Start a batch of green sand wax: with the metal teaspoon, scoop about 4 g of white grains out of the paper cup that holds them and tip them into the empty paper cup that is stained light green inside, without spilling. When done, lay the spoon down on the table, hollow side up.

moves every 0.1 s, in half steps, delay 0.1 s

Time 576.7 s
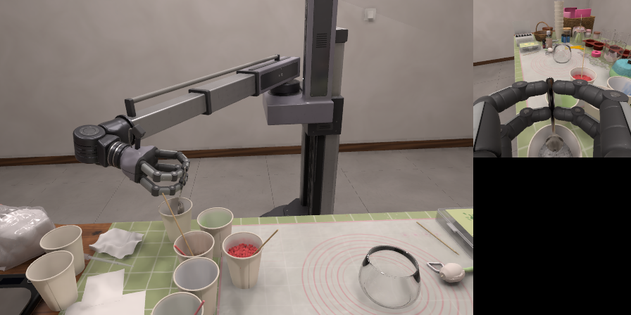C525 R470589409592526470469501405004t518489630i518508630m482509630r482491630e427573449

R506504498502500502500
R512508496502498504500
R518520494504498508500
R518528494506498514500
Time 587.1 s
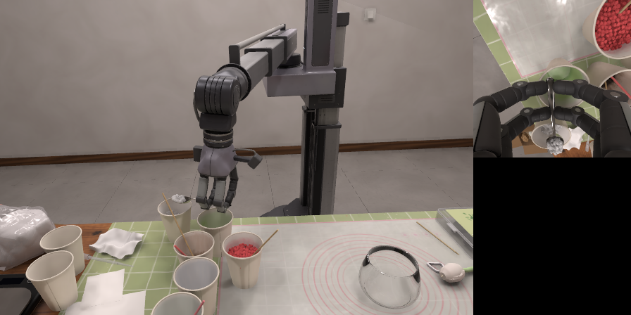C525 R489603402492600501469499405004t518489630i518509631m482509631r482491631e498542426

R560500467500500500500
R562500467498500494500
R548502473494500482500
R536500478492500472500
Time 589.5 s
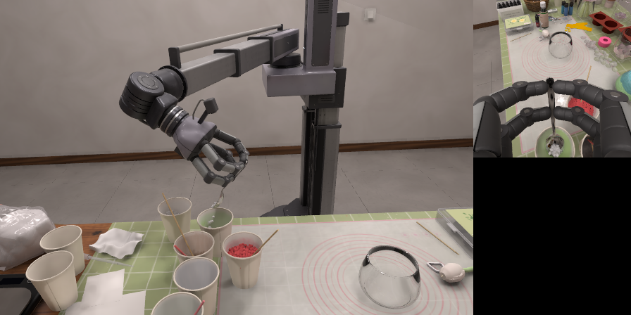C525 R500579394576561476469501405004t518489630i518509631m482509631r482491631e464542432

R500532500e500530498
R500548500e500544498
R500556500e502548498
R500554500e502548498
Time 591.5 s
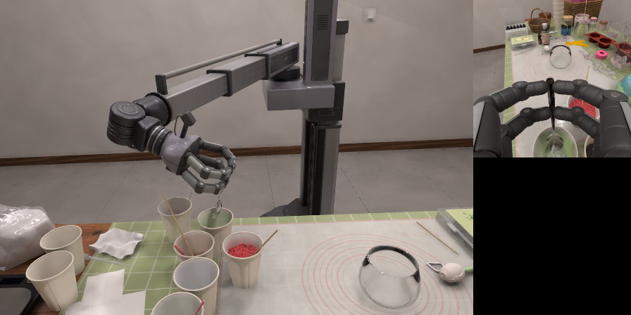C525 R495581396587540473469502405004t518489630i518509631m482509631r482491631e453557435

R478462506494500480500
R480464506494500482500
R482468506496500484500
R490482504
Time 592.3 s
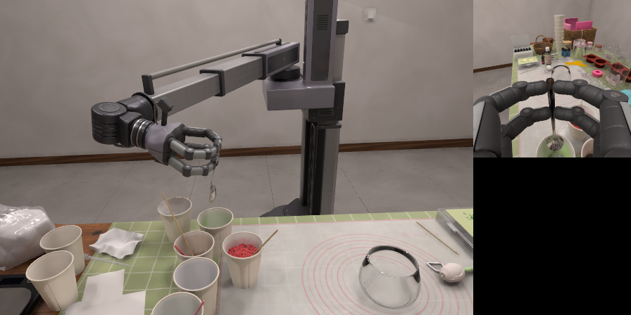C525 R490572397593525472470502404004t518489630i518509631m482509631r482491631e445557436

hold
hold
hold
R488500508
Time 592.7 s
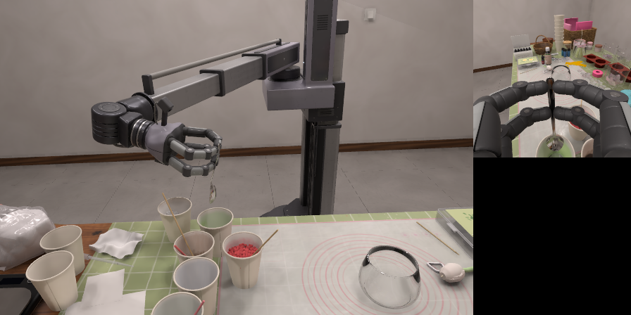C525 R490572397593525472470502404004t518489630i518509631m482509631r482491631e445557436

R472502516
R450502529500502500500
R436502537
R430500541
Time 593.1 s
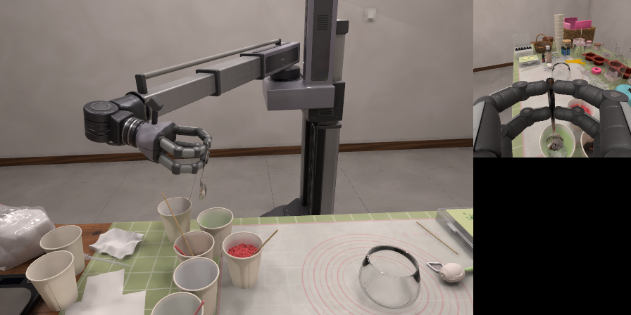C525 R483572401592525471470502405004t518489630i518509631m482509631r482491631e440557440

R430502539502500500500
R446502533
R462502524
R482500512
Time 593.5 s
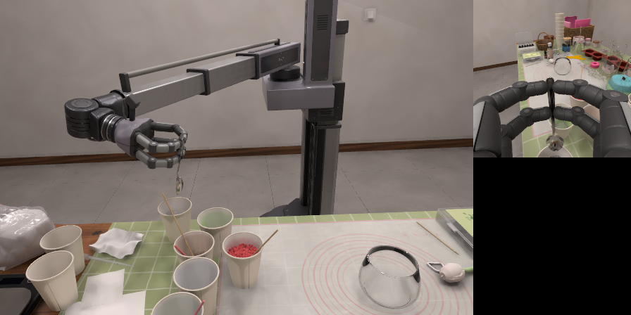C525 R470572409592525471469503405004t518489630i518509631m482509631r482491631e428557447

hold
hold
R500502498
R500512500e500510500
R500528500e500528500
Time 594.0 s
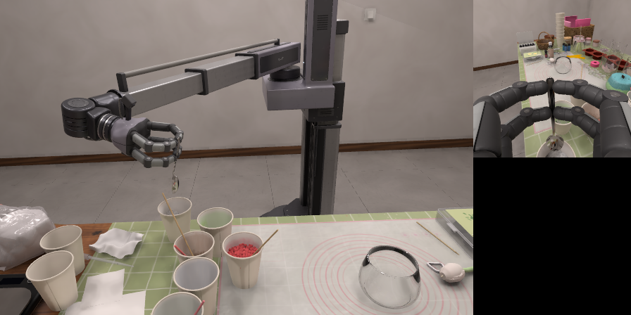C525 R468572410592525471470503405004t518489630i518509631m482509631r482491631e425557448

R500540500e500540500
R500542498e500540500
R500530500e500530500
hold
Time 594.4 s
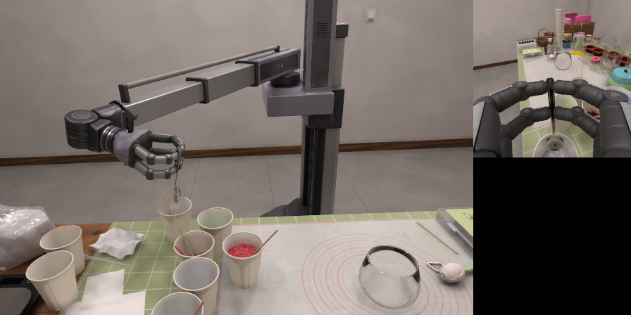C525 R468580410592525471470503405004t518489630i518509631m482509631r482491631e425564448

hold
hold
hold
R504506498500500504500
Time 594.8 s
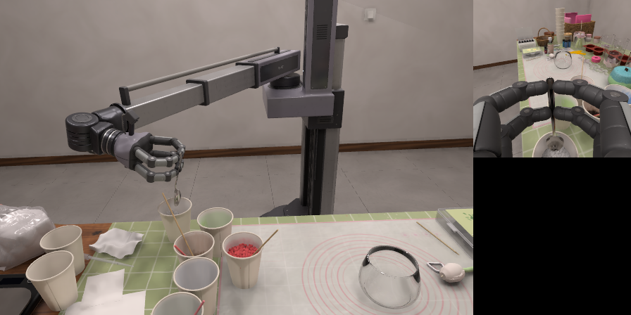C525 R468581410592525471470503405004t518489630i518509631m482509631r482491631e425565448

R510514498502500508500
R516524496504500512500
R522530494504500514500
R524534492506500518500
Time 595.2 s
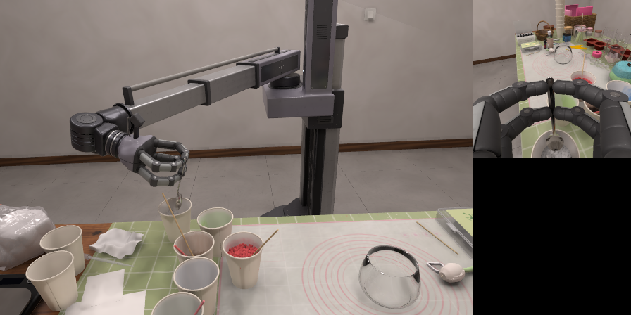C525 R470584409591531472469503405004t518489630i518509631m482509631r482491631e428565448

R524536492506500518500
R520538494506500520500
R518540494506500520500
R512538496506500520500
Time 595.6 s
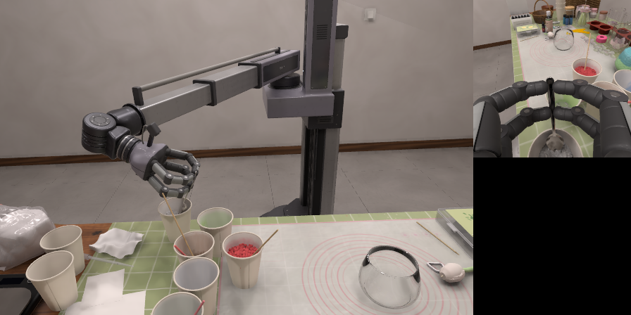C525 R475592408586544473469502405004t518489630i518509631m482509631r482491631e434565446

R506536498506500520500
R496532502506500518500
R490528502506500516500
R484524504504500514500
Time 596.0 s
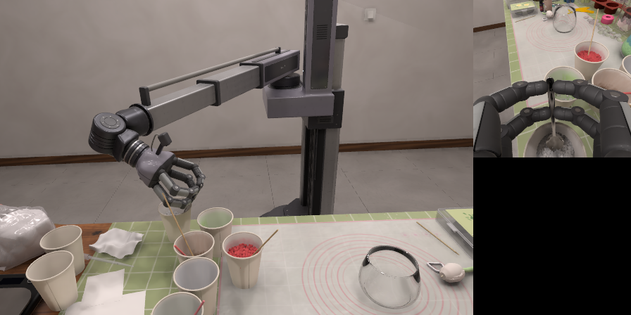C525 R475600408579556475469502405004t518489630i518509631m482509631r482491631e439565444

R482520506502500512500
R484514506502500508500
R488508504502500506500
hold
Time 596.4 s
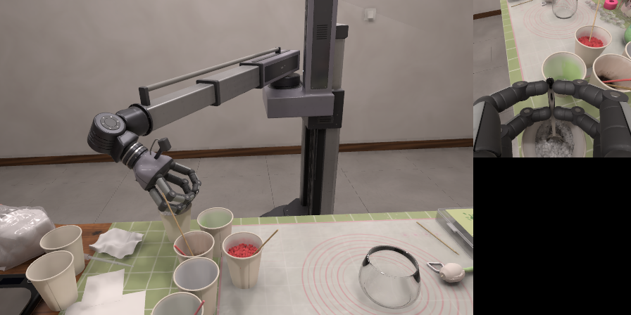C525 R472603409575562476469502405004t518489630i518509631m482509631r482491631e439565445

R498502500
R500500500
hold
hold
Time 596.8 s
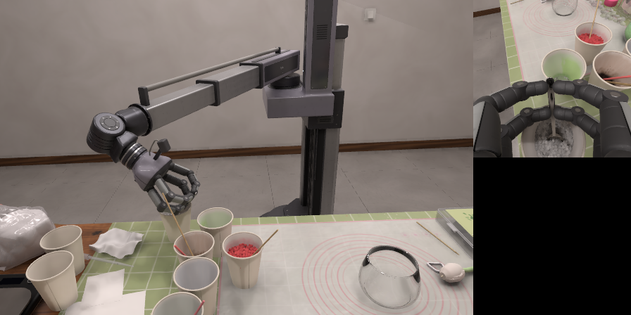C525 R472604409574563477469501405004t518489630i518509631m482509631r482491631e439565445

R500490500e500490500
R500474500e500474500
R500460500e500460500
R500456500e500458500
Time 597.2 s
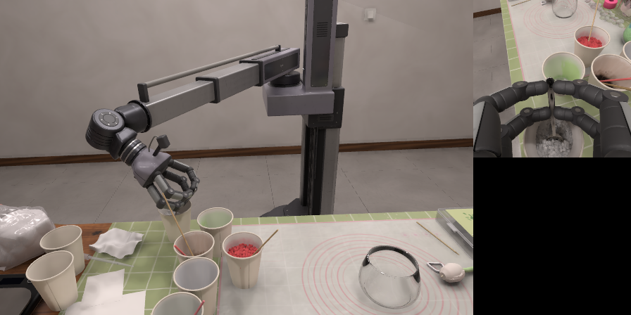C525 R472600409574563477469502405004t518489630i518509631m482509631r482491631e439563445

R500464500e500464500
R500480500
hold
hold
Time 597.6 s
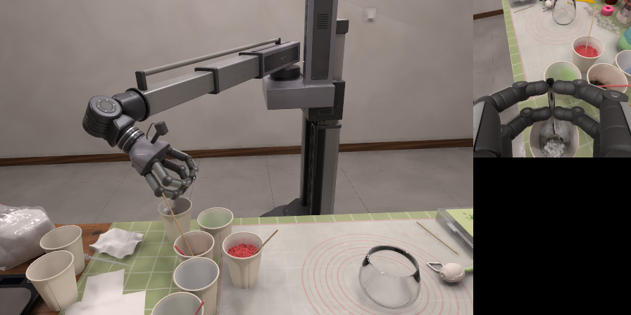C525 R472594409574562477469501405004t518489630i518509631m482509631r482491631e439556445

hold
hold
R502504500502500504500
R504512498502500508500
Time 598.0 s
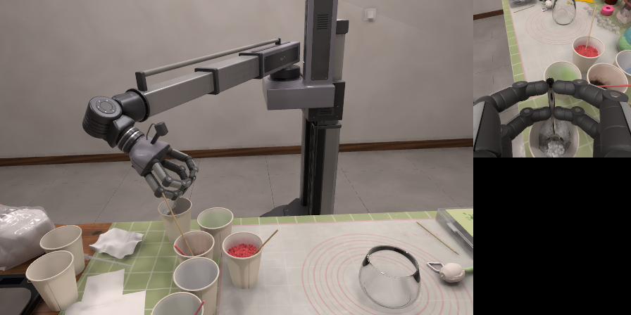C525 R472595409574563477469502405004t518489630i518509631m482509631r482491631e439556445

R510520498504500512500
R512528498506500516500
R512530496506500520500
R512528496506500520500
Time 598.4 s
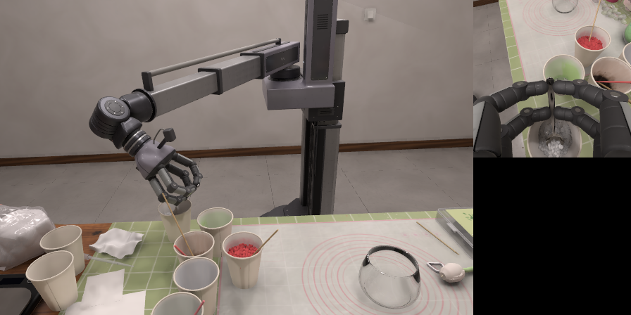C525 R473599408568570479469502405004t518489630i518509631m482509631r482491631e443556443

R508522498504500516500
R504516498502500510500
R502508498502500506500t500502500i500493496m500494496
hold
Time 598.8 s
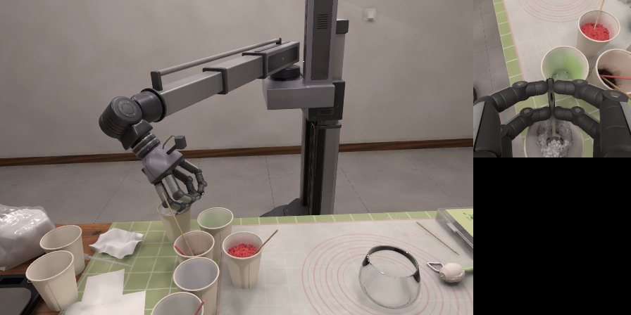C525 R475603408561577480469501405004t518489630i518509631m482509631r482491631e449556442

R500500500
hold
Rt500502499i500495497m500495497r500507495
R500492500e500494502
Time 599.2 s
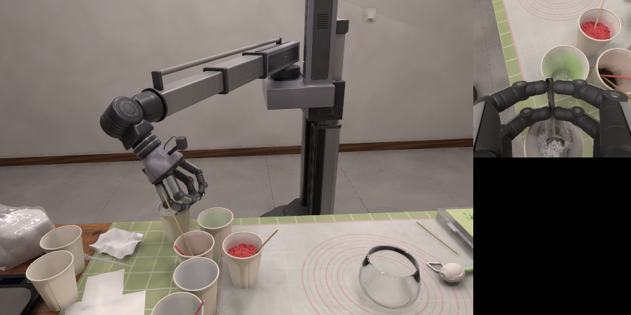C525 R475603408560578481468501405004t518488631i518508631m482509630r482491631e449556442

R500476500e500478502
R500458500e498462502
R500448500e498454502
R500448500e498452502
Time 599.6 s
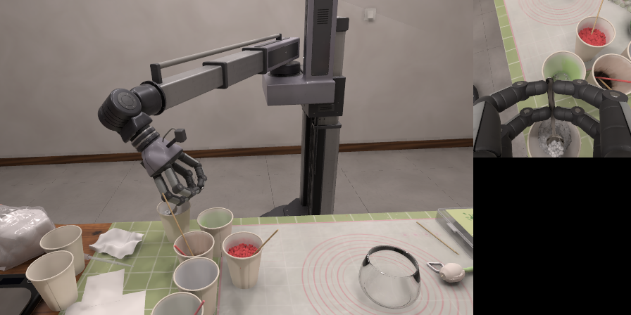C525 R475598408560577481468501405004t518488631i518508631m482509630r482491631e449551442

R500456500e502456502
R500470500e502468502
hold
R500500500
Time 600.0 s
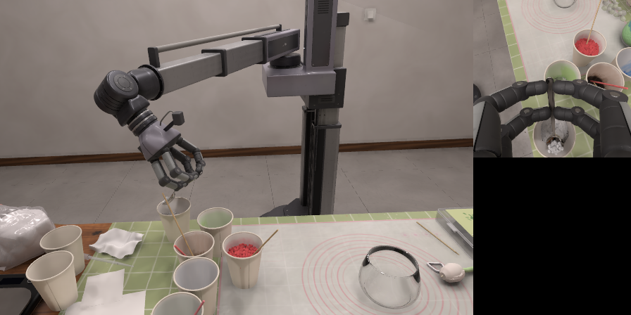C525 R475590408560578481469501405004t518488631i518508631m482509630r482491631e449542442

hold
hold
R504508500502500506500
R508518498504500514500
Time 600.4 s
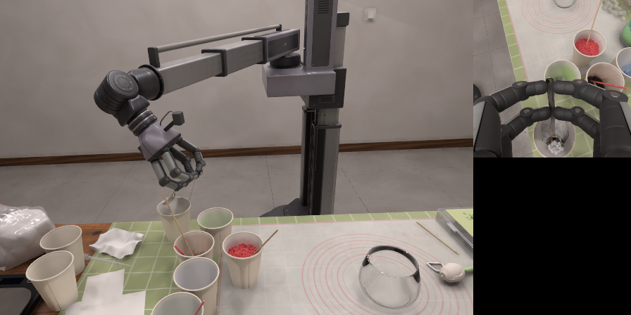C525 R475590408560578481468501405004t518488631i518508631m482509630r482491631e449542442

R516528496506500524500
R518536494508500532500
R518536494512500534500
R516532494512500536500
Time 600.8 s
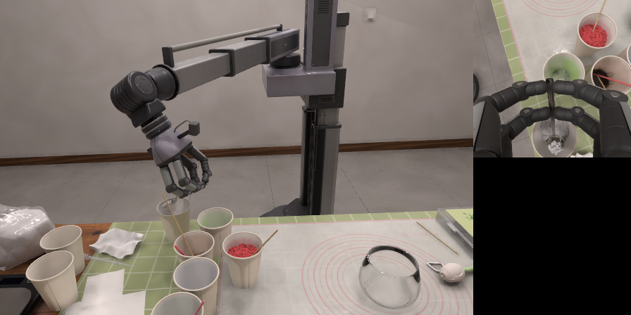C525 R477596407545588485469500405004t518488631i518508631m482509630r482491631e458542440

R514528494510500536500
R516524494510500536500
R514518496512500536500
R514514496512500536500
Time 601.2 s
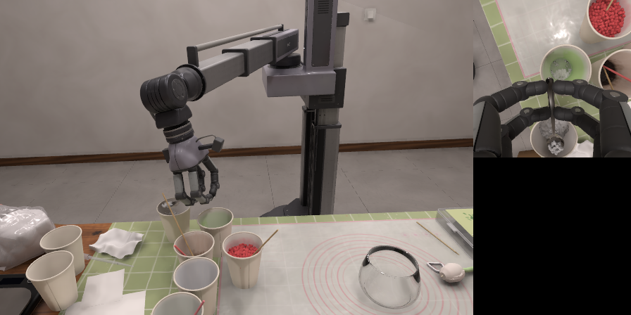C525 R480602406522597492469499405004t518488631i518508631m482509630r482491631e473542435

R520508494510500536500
R526504490510500534500
R540500480508500528500
R552498471506500520500
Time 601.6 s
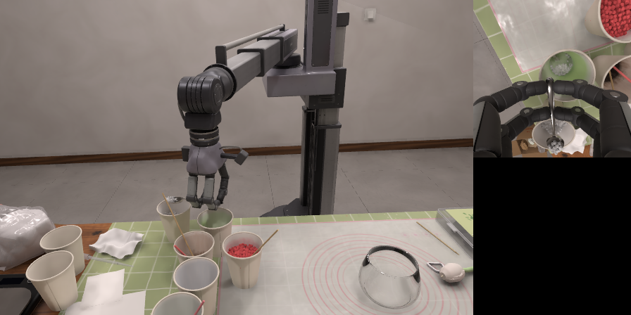C525 R483604405497600499469498405004t518488631i518508631m482509630r482491631e490542430

R560498467
R562500467502500504500
R560500467500500498500
R560502467498500494500t500503498m500496498
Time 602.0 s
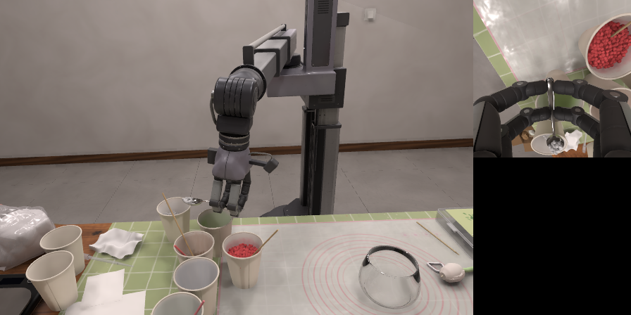C525 R496603398490600501469498405004t518488631i518508631m482509630r482491631e505542423

R548502475494500482500
R534500480490500472500
R520496488490500464500
R514492492490500464500
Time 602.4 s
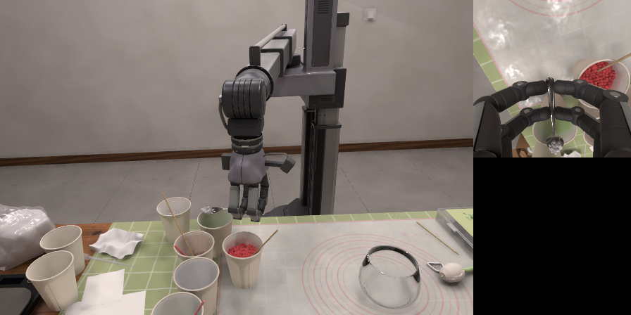C525 R505604393505600497469498405004t518489631i518508631m482509630r482491631e509542419

R504488498488500464500
R498482500488500464500
R496476502488500464500
R492472502490500464500
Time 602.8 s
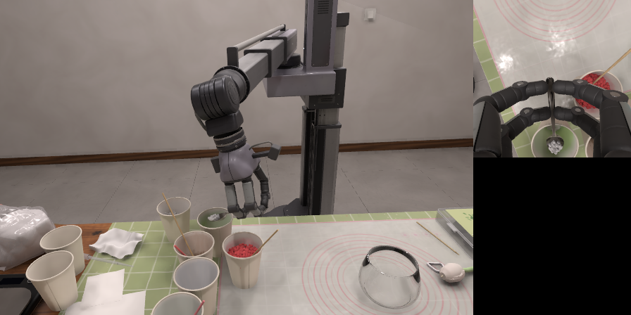C525 R507601392530595489469499405004t518489631i518509631m482509630r482491631e497542422

R490466504490500464500
R484462504490500464500
R484460506490500466500
R482456506488500466500
